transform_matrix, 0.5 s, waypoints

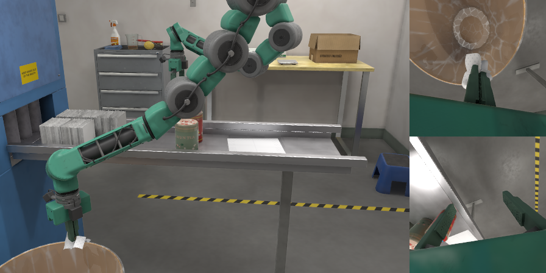R 399 -338 1014, 0 0 -100, 0 -100 0, 104. L 464 456 720, 0 -1 -100, -47 -88 1, 2. Base. Camera -142 1264 1375, 24 -91 -33, -97 -25 0
right matrix: 1.000 0.000 0.001 0.399 0.000 -1.000 0.000 -0.338 0.001 0.000 -1.000 1.014; gripper: 0.104
left matrix: 0.881 -0.473 -0.003 0.464 -0.473 -0.881 -0.007 0.456 0.001 0.008 -1.000 0.720; gripper: 0.002
base: 0.000 0.000 0.000

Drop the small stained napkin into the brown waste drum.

right matrix: 1.000 0.000 0.000 0.399 0.000 -1.000 0.000 -0.338 0.000 0.000 -1.000 1.014
left matrix: 0.880 -0.475 0.001 0.473 -0.475 -0.880 -0.003 0.467 0.002 0.002 -1.000 0.705; gripper: 0.000
